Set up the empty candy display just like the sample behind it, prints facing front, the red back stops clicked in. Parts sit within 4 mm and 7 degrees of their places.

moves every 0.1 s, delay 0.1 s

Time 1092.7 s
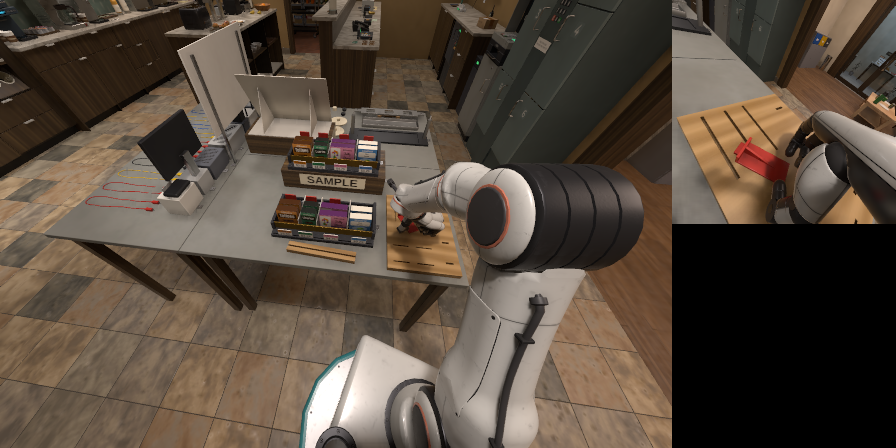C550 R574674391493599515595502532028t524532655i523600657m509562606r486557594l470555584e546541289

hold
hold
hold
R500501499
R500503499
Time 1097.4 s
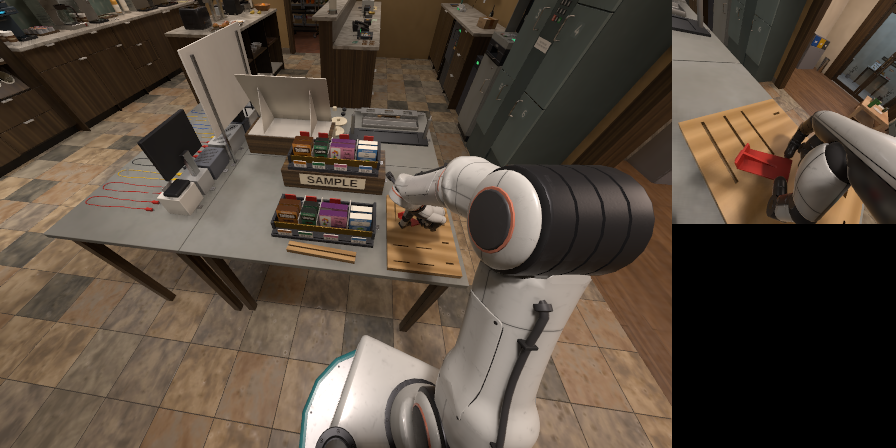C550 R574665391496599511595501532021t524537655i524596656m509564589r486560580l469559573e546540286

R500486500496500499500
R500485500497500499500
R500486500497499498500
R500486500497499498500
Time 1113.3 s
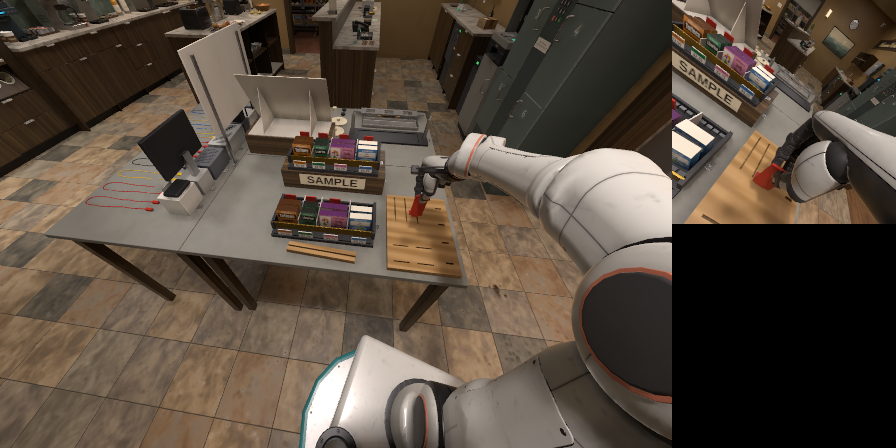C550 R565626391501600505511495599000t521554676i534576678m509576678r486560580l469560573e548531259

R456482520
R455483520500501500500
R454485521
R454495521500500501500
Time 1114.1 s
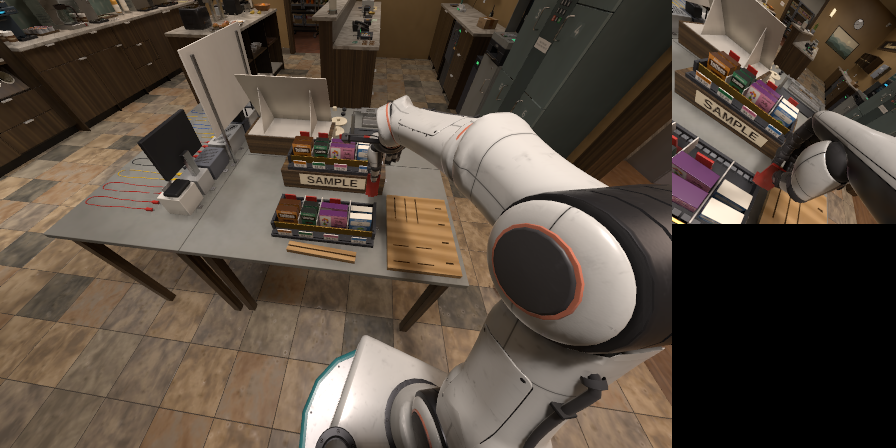C550 R528624409501600504512496599000t521554676i534576678m509576678r486560580l469560573e541535276

R493540502
R498532500
R500523498
R501511498
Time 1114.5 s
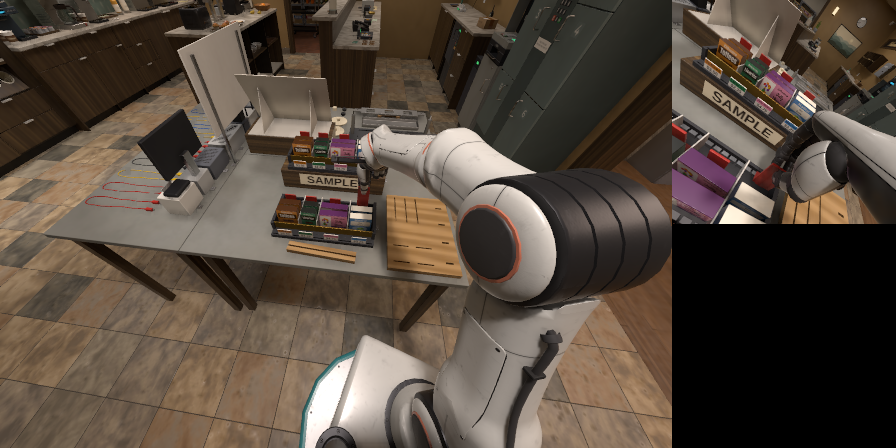C550 R524640411501600504512496599000t521554676i534576678m509576678r486560580l469560573e539538281

R501503498
R501500499500500500500
R501499499
hold
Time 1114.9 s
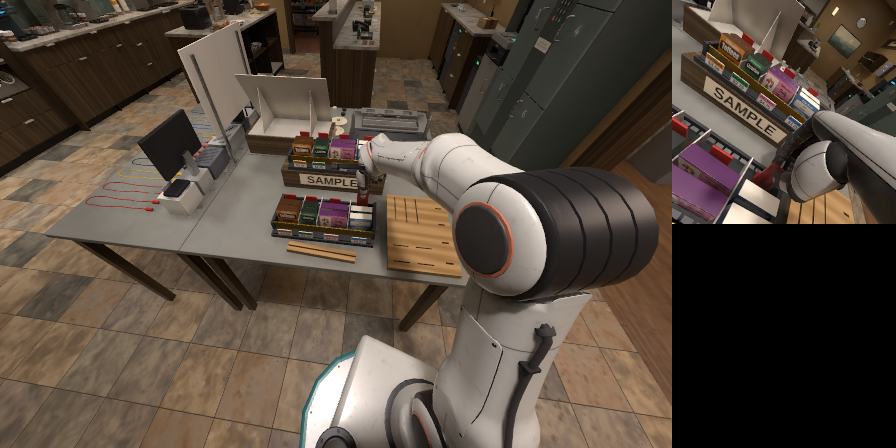C550 R524643411501600504512496599000t521554676i534576678m509576678r486560580l469560573e539538282

hold
R501500497
R501502496
R500503496t502514495i498493497m500494497r500501499
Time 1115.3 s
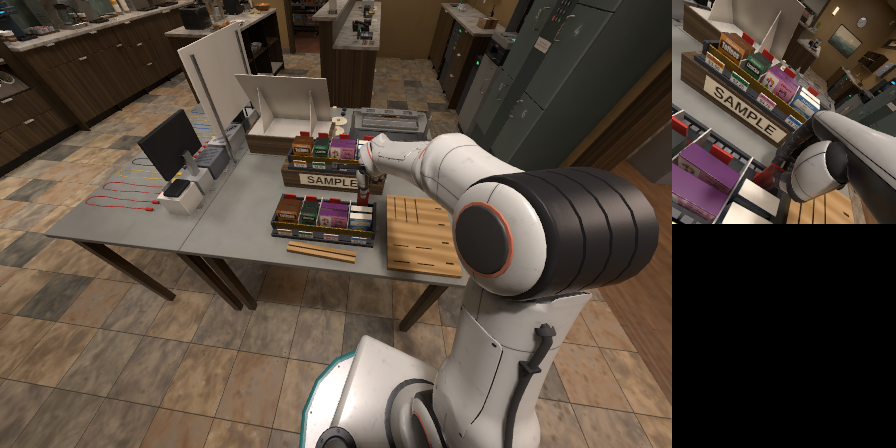C550 R524643410501600504512496599000t521554676i534576678m509576678r486560580l469560573e540538281

R500502496501501501500
R500502496
R501502496
R501503496
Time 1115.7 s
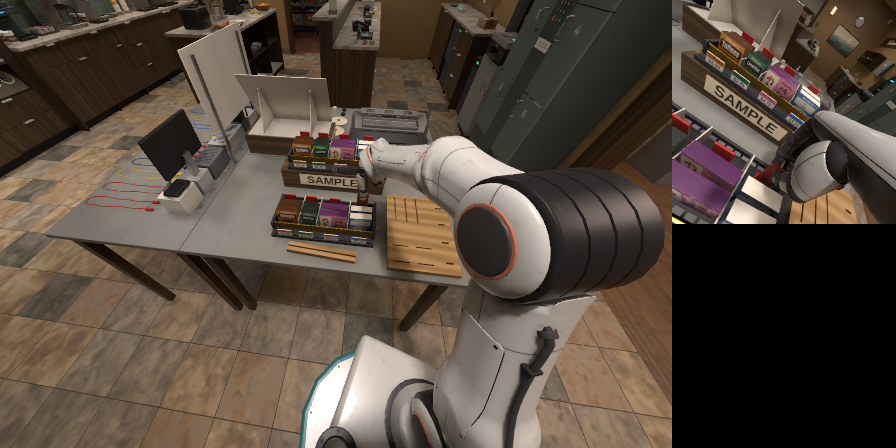C550 R524645409500600505513495599000t522555676i534576678m509576678r486561579l469560573e540537281

R501502496
R500503497
R500503498
R500504498
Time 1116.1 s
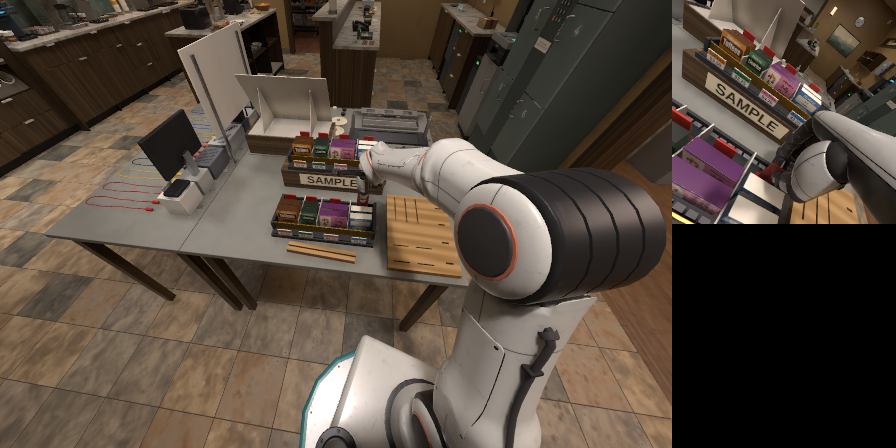C550 R524647408500600505513495599000t522555676i534576678m509576678r486561579l469560573e540537281

R501503498
R501503498
R501503498
R500504499
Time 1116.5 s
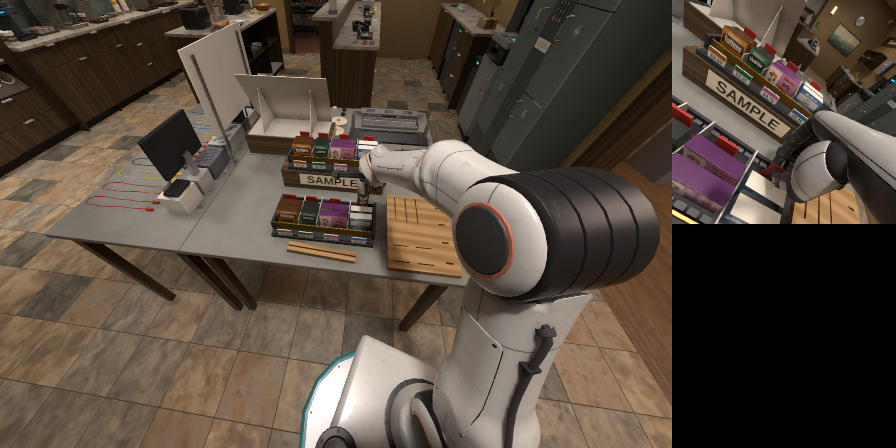C550 R524648408500600505513495599000t522555676i534576678m509576678r486561579l469560573e539538281

R500504499
R500504499
R501504499
R501504499
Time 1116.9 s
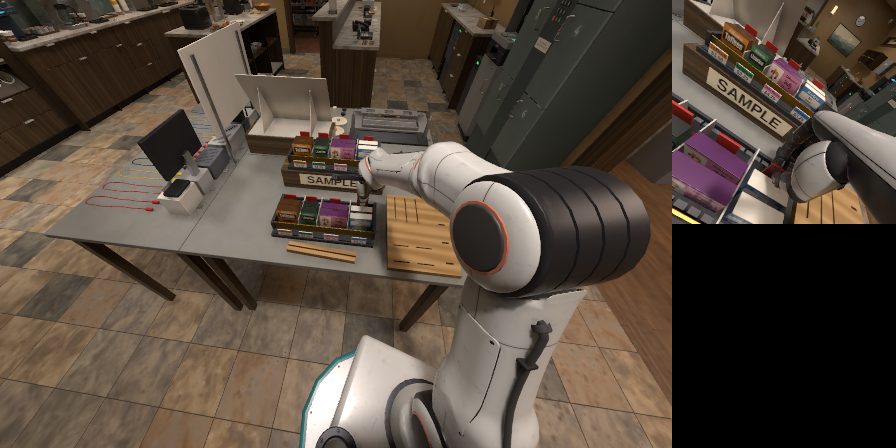C550 R524651408500600505513495599000t522555676i534576678m509576678r486561579l469560573e539538283

R501499499
hold
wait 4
R500499498
R500497498
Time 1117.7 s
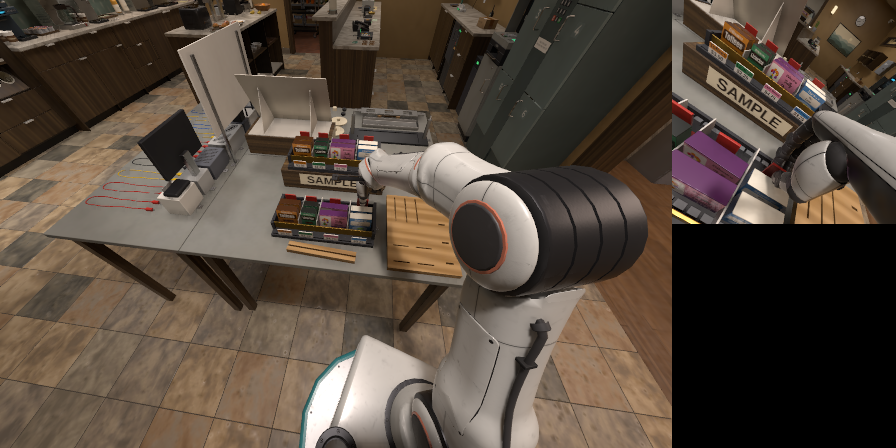C550 R524651408500600505513495599000t522555676i534576678m509576678r486561579l469560573e539538283

R500495498
R500495498
hold
hold
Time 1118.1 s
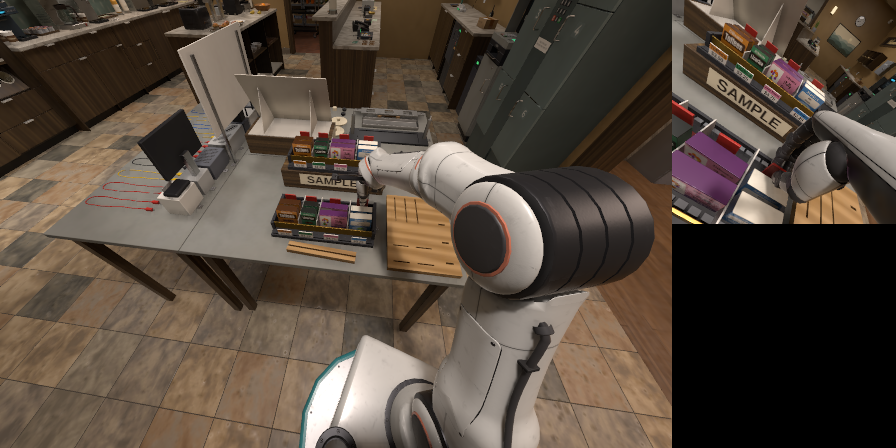C550 R524650408500600505513495599000t522555676i534576678m509576678r486561579l469560573e539538282

R500499499
hold
R500500499
R501502499
R501503499
R500503499
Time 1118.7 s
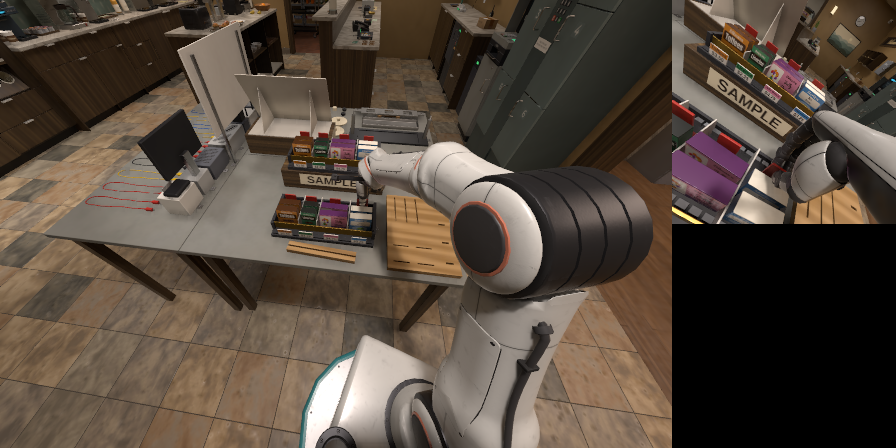C550 R524651408500600505513495599000t522555676i534576678m509576678r486561579l469560573e539538282

R500503498
R501499499t503513496
hold
R500499499
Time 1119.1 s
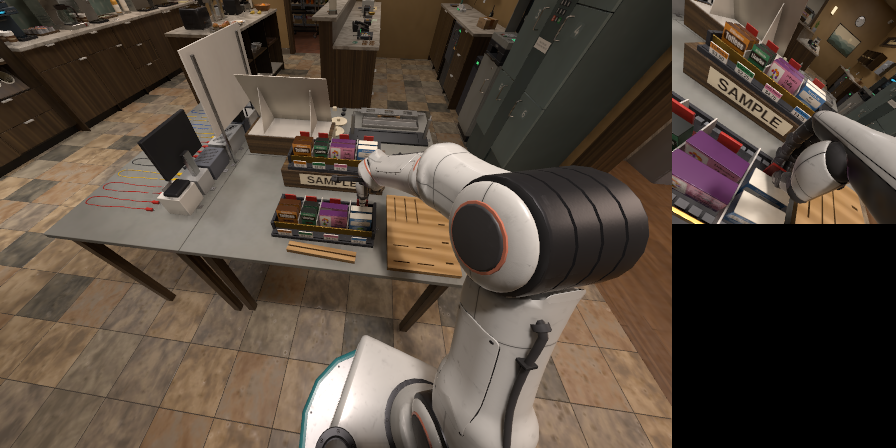C550 R524651408500600505513495599000t522555676i534576678m509576678r486561579l469560573e539538283

hold
hold
hold
R501497500
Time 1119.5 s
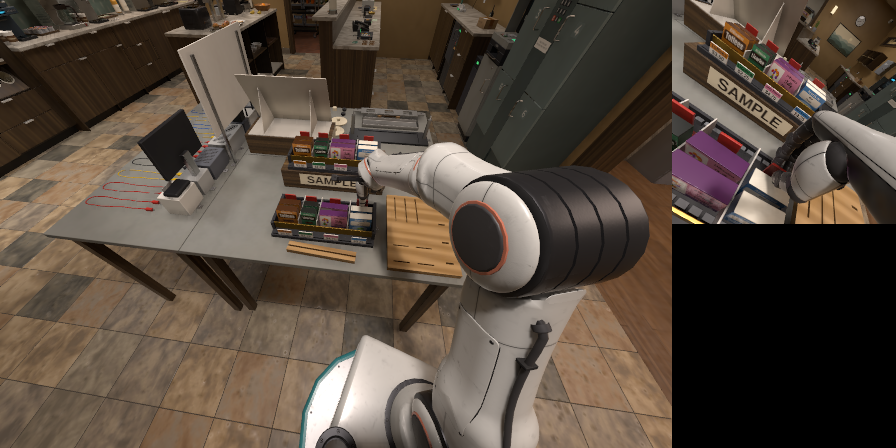C550 R524651408500600505513495599000t522554676i534576678m509576678r486561579l469560573e539538282

R501495501
hold
hold
hold
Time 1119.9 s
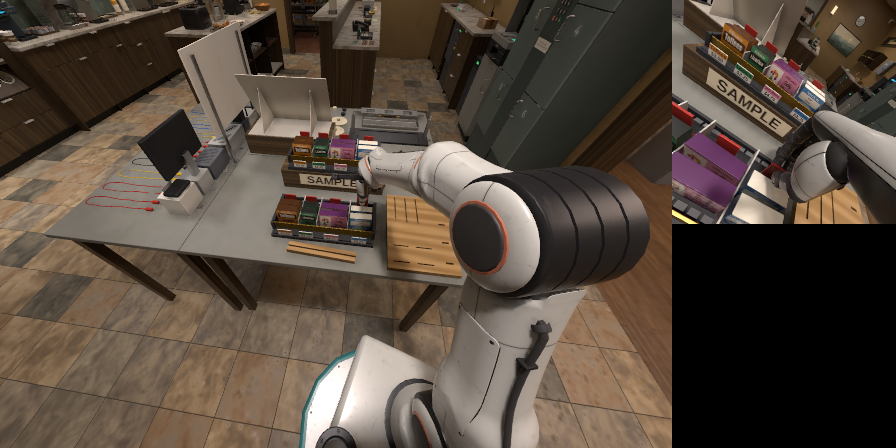C550 R524650408500600505513495599000t522554676i534576678m509576678r486561579l469560573e539538282

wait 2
R500501499
R500503499
R501504499
R501503499
R500499498
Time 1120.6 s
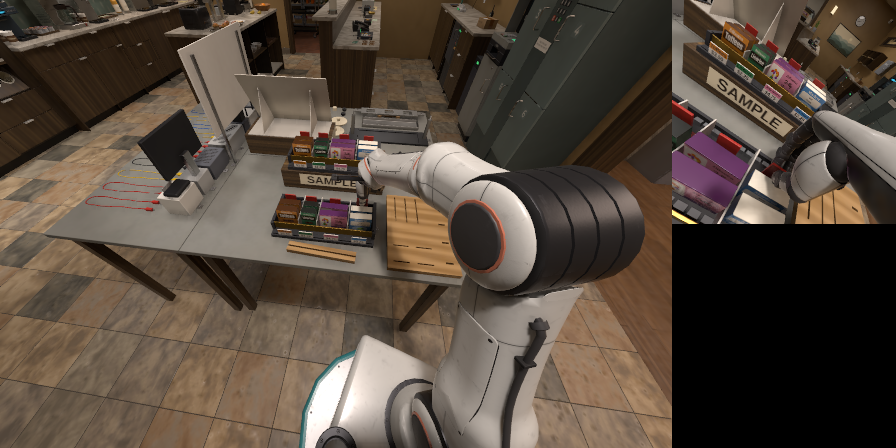C550 R524651409500600505513495599000t522554676i534576678m509576678r486561579l469560573e539538283

R500498498
hold
R501499499
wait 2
R501494499
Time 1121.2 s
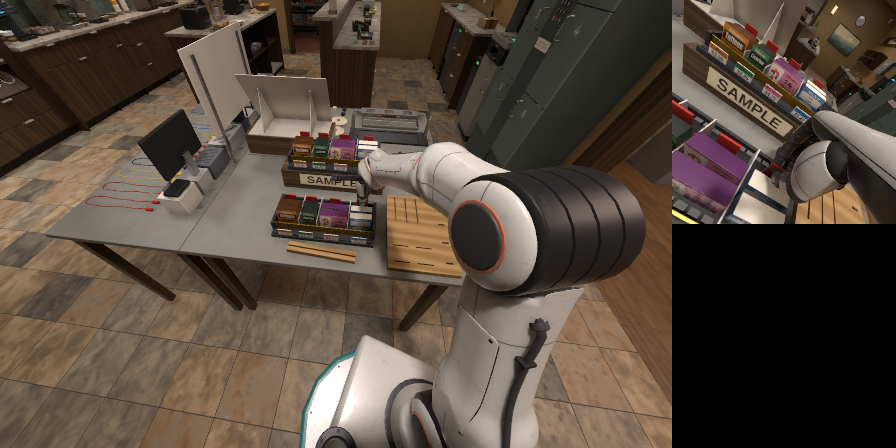C550 R524651408500600505513495599000t522554676i534576678m509576678r486561579l469560573e539538283

R501488500
R501484503
R501484505
R501487506
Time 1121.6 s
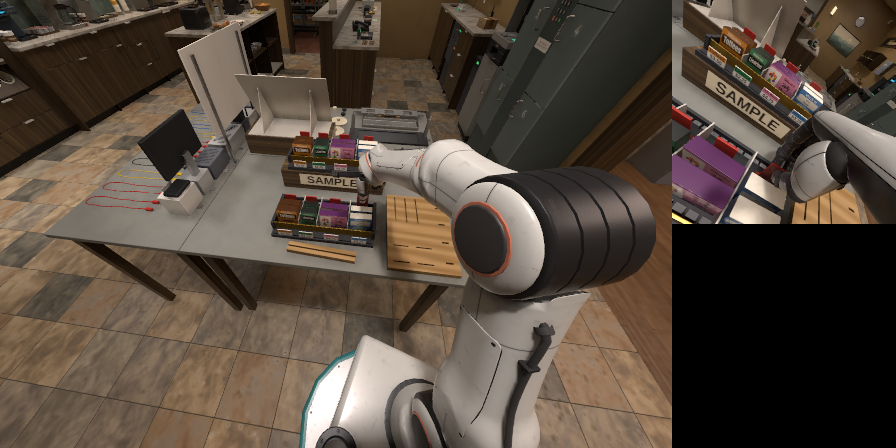C550 R524646410500600505513495599000t522554676i534576678m509576678r486561579l469560573e539538282

R501489504
R501494501
hold
hold
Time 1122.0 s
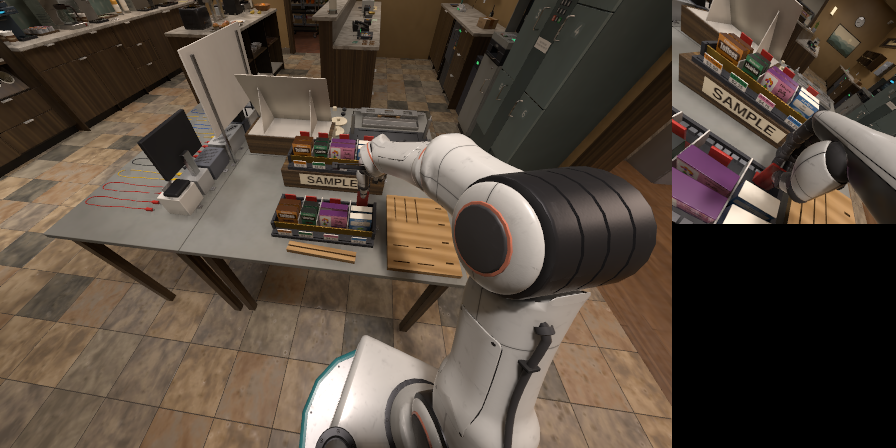C550 R524643411500600505513495599000t522554676i534576678m509576678r486561579l469560573e540538282

R501503496
R501507492501500501500
R500510491
R500511492501501500500
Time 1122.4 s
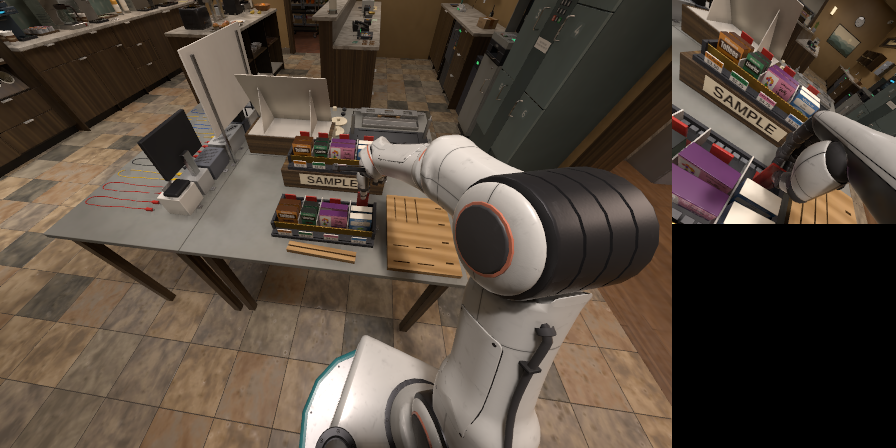C550 R524645410499600505513495599000t522554676i534576678m509576678r486561579l469560573e540537281

R500510495
R501508497
R501504499
hold
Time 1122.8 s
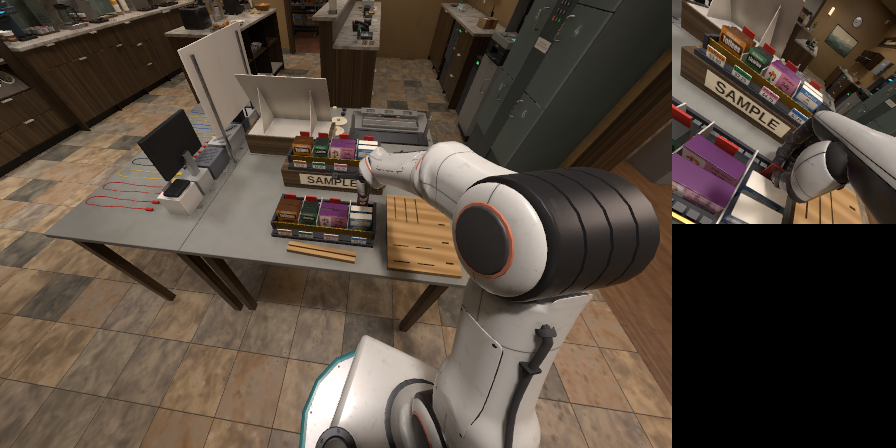C550 R524650408500600506514494599000t522554676i534576678m509576678r486561579l469560573e539538282

hold
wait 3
R501501499
R501503499
R501504498
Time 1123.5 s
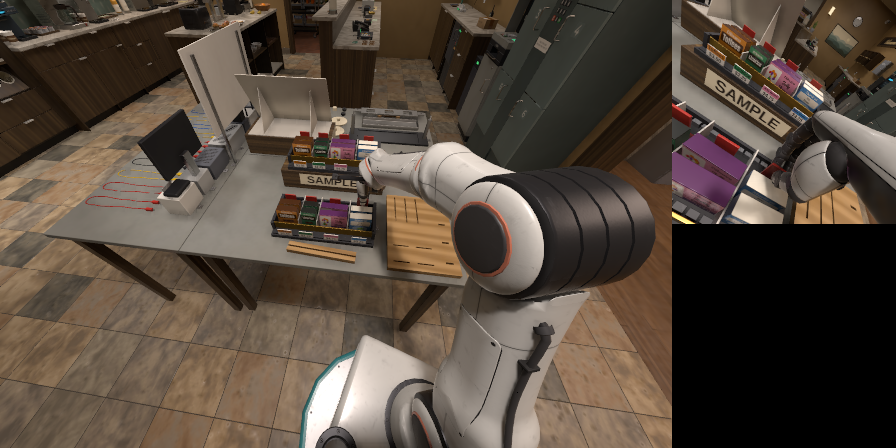C550 R524650408500600506514494599000t522554676i534576678m509576678r486561579l469560573e539538282

R500503498
R500502499
hold
hold
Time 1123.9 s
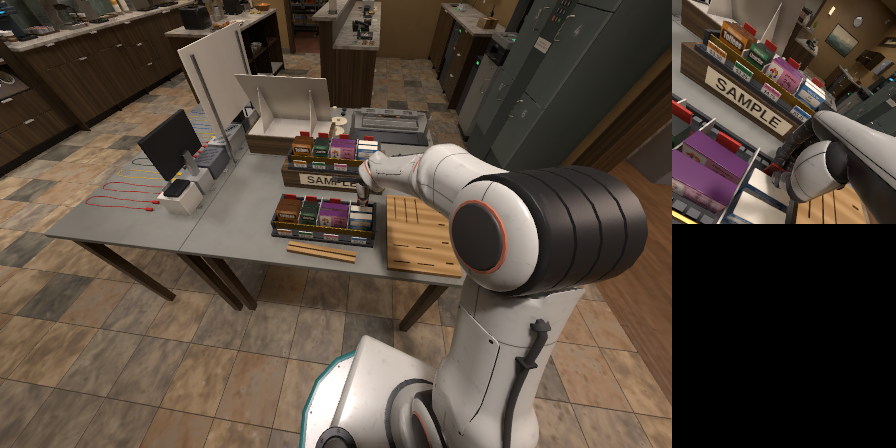C550 R524652408500600506514494599000t522554676i534576678m509576678r486561579l469560573e539538283

R501499499
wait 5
Rt501508498i499496499m500497499
R500498498t500501500i500499500m500499500
Rt500499500i500501500m500501500
R501498499t500498500i500501500m500502500
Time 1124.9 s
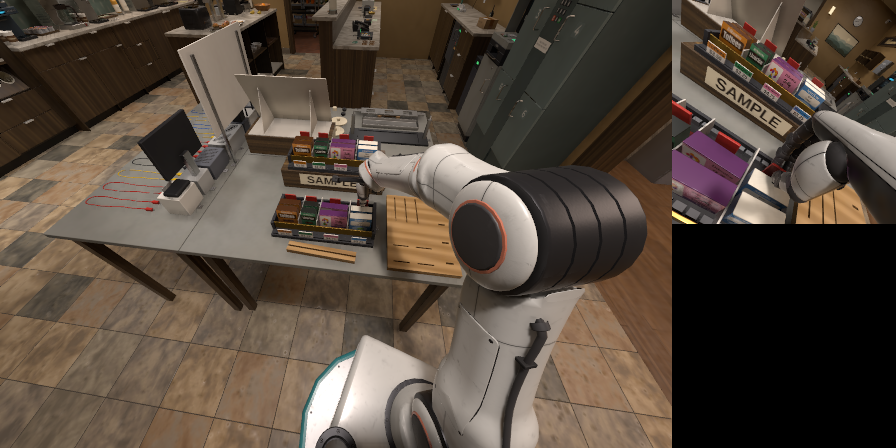C550 R524651408500600506514494599002t522553676i534577678m509576678r486561579l469560573e539538282

Rt500498499i500502499m500502499
Rt500498500i500503500m500503500
Rt500497500i500503500m500503500
Rt500498500m500502500
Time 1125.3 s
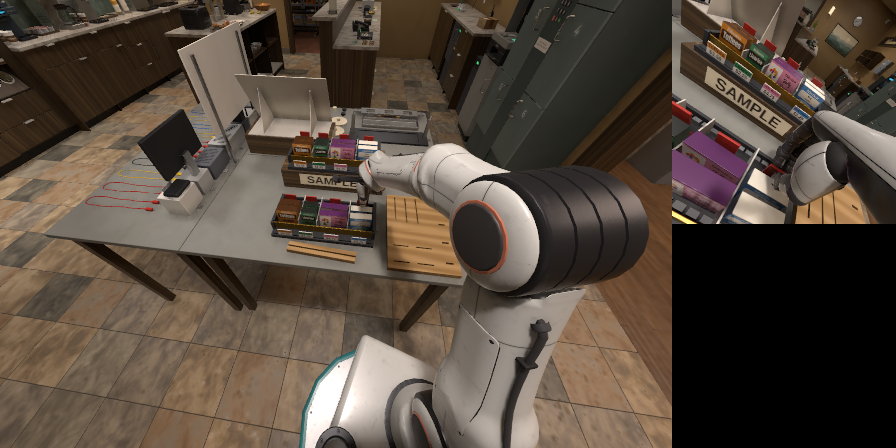C550 R524651408500600506514494599007t522551676i534579678m509579678r486561579l469560573e539538283

R500497499t500499500i500503500m500504500r500500504l501497504
R500491499r500498505l500498504
R501485501r500497510l501497508
R503485505498499499500i500501500r500499506l501499504
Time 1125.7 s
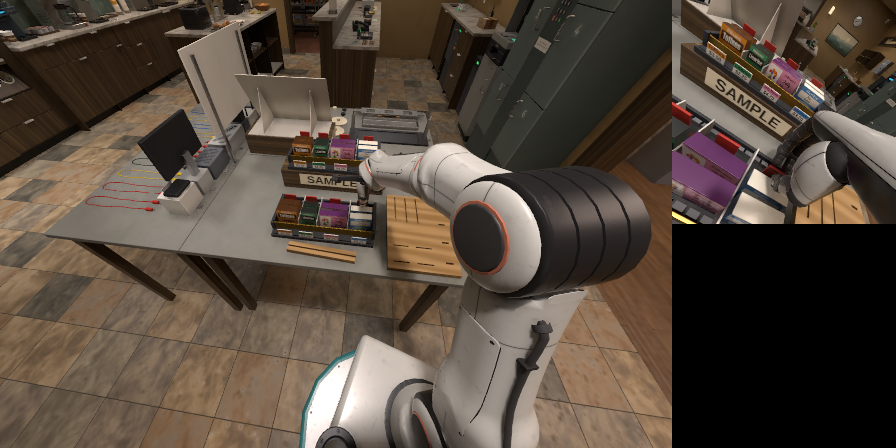C550 R524649408500600506514494599012t522549676i534582678m509583678r486559584l469557576e540538281

R504490509496500499500r500500505l501500502
R504497511496500500500r500500503l500500502
R503502508497500500500
R502505503r500500503l500500502
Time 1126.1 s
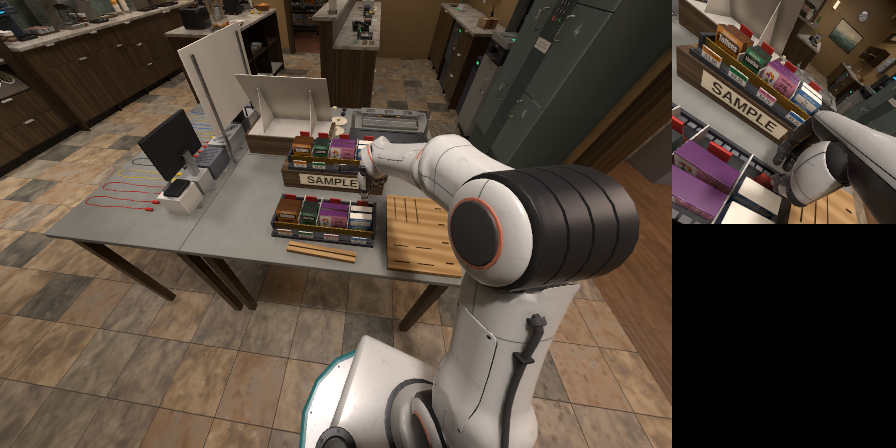C550 R526646412500600501513499599013t522549676i534583678m509584678r486558590l469556581e539540286

R501505500r500500503l501500502
R501506499t500500501r500499502l501500502
R501508499
R501511498l500499501
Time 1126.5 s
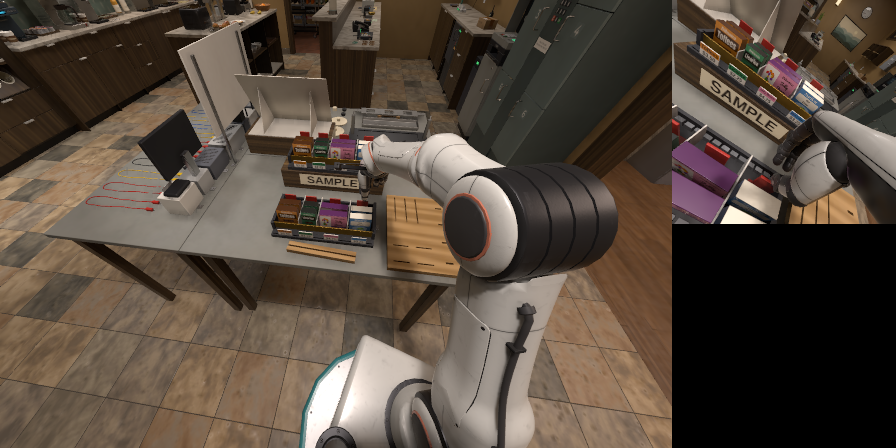C550 R526647413500600500513500599011t522551676i534583678m509584678r486557594l470556583e539540287

R501513498t499498501
Rt500498501
Rt500497501
hold
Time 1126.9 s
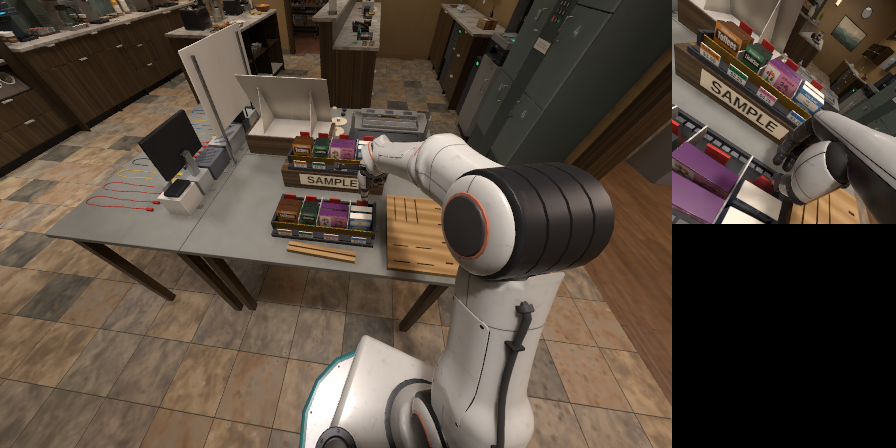C550 R525648414500600500513500599011t521551676i534583678m509584678r486557594l469555584e539541288

hold
R502504497t501492501i500505500m499504500
R502495495t501485501i500510501m499510500
R504482486t501478500i500515500m500515500
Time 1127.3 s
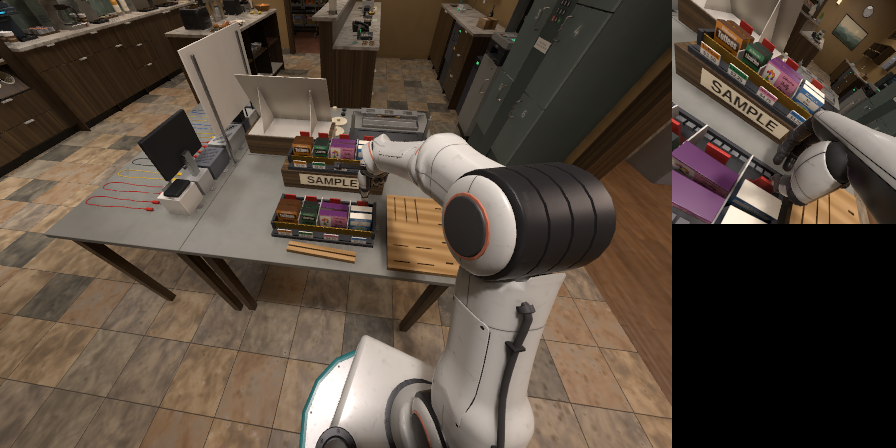C550 R526647412500600499514501599023t522544677i534588678m509588678r486557594l469555584e539540286

R507470473t500481499i500517500m500517500
R510469459i500515500m500514500
R511476451i500509500
R512481448t500499500
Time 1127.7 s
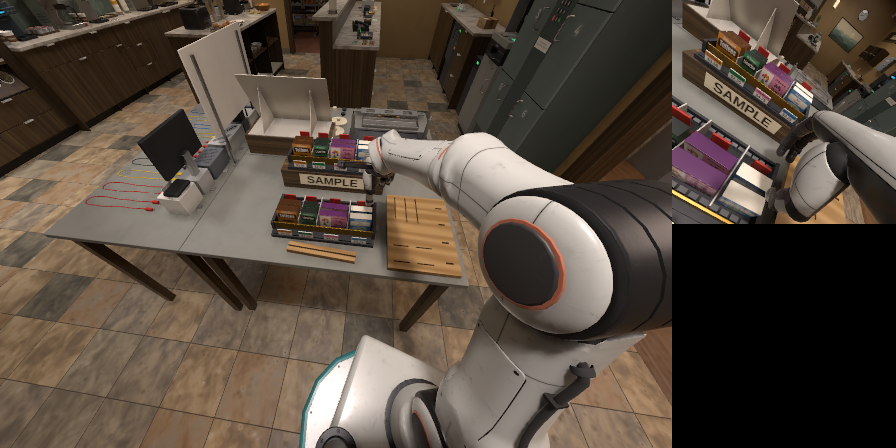C550 R529636397500600502514498599060t521525676i534606678m509606678r486557594l469555584e542533268

R512483448
R511484452
R510486457
R508490467
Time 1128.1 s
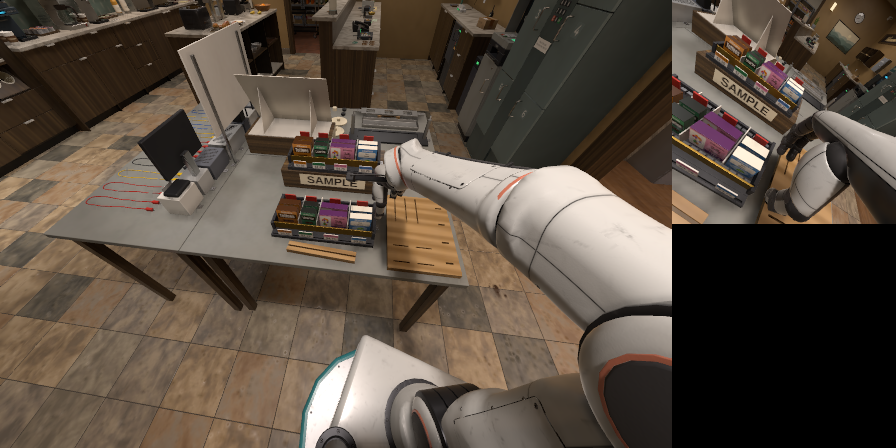C550 R534629377500600502514498599061t521525676i534607678m509607678r486557594l469555584e545529247

R506493477
R503496488
R501499496498499500500
hold
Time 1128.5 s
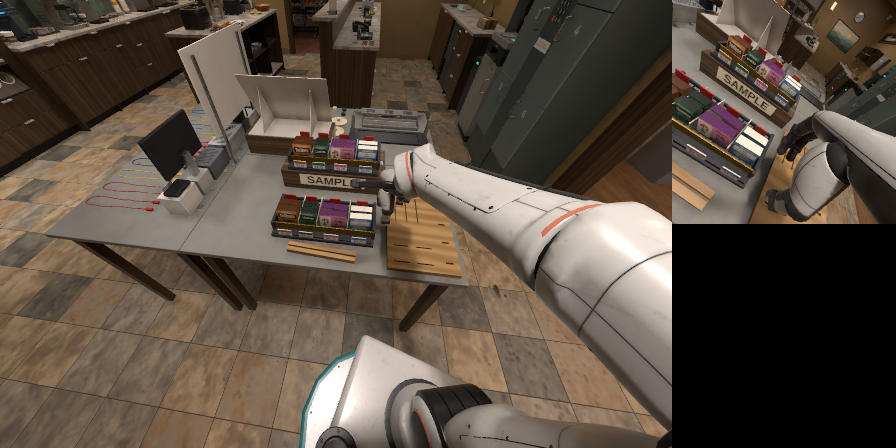C550 R535627371500600501513499599061t521525676i534607678m509607678r486557594l469555584e546530240

hold
R501499499
hold
hold
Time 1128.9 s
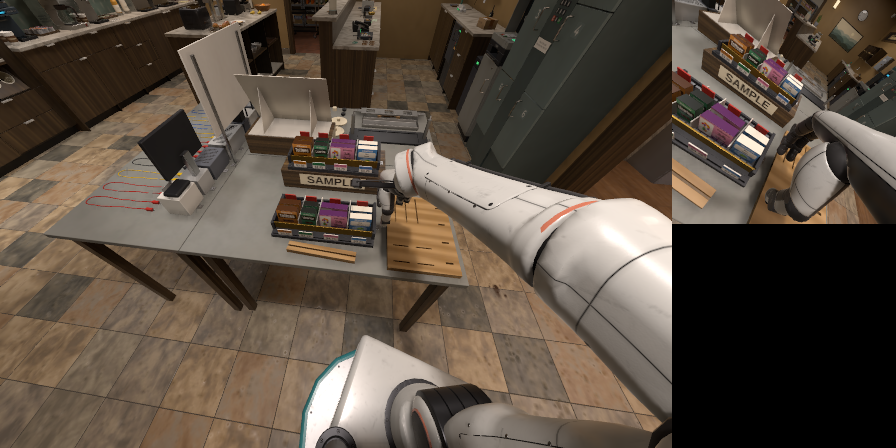C550 R535627371500600500513500599061t521525676i534607678m509607678r486557594l469555584e546530241

hold
hold
hold
hold
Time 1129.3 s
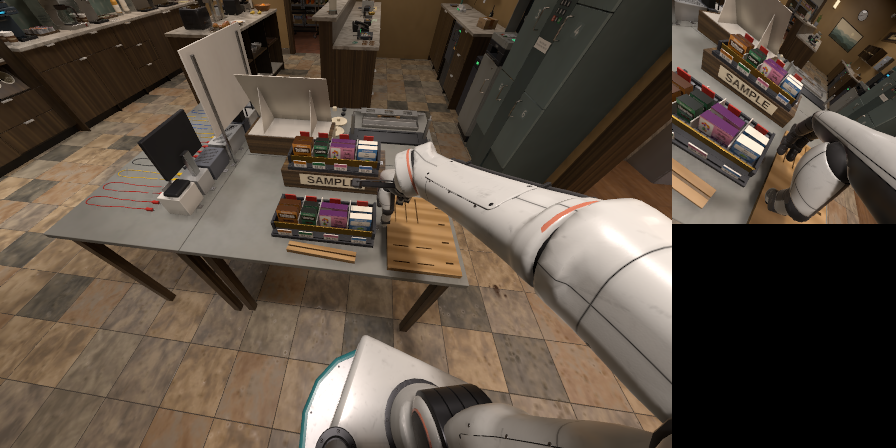C550 R535627371500600500513500599061t521525676i534607678m509607678r486557594l469555584e546530241

hold
hold
hold
hold
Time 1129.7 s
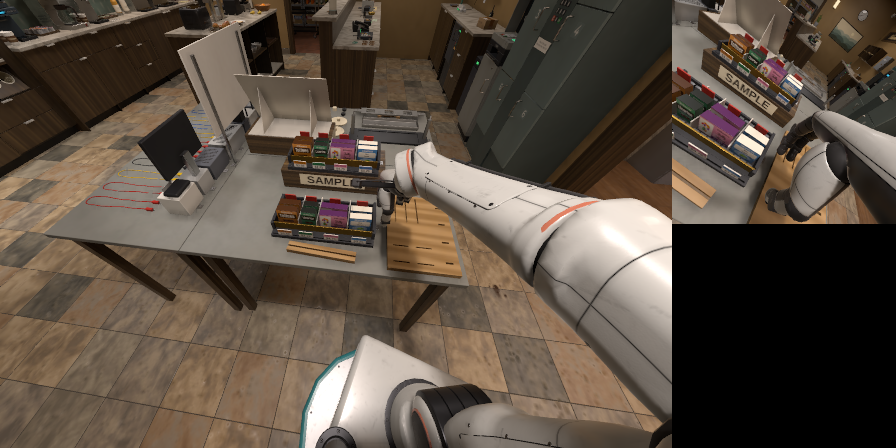C550 R535627371500600500513500599061t521525676i534607678m509607678r486557594l469555584e546530241

done
